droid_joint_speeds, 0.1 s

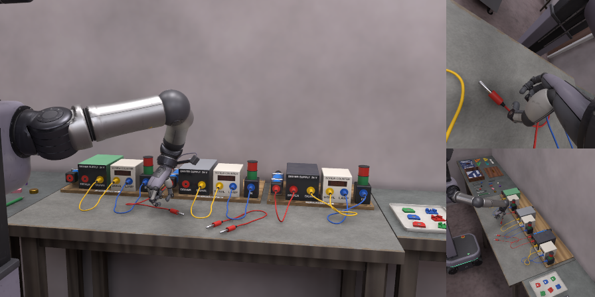R joints 117 60 38 89 125 79 46, 422 -310 30, 17 -11 -98, -81 54 -21, 11, tips 14 23 90, 14 57 91, 5 36 62, -9 34 55. Torso joints 709. Base. Camera -897 -689 469, 97 14 -19, 15 -99 1

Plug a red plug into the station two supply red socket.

[-0.33, -0.19, 0.09, -0.54, 0.36, 0.24, -0.38, 0.86, 0.000, 0.000, 0.000, 0.000, 0.000, 0.000, 0.000, 0.000, 0.000, 0.000, 0.000, 0.000, 0.000, 0.000, 0.000, 0.00]
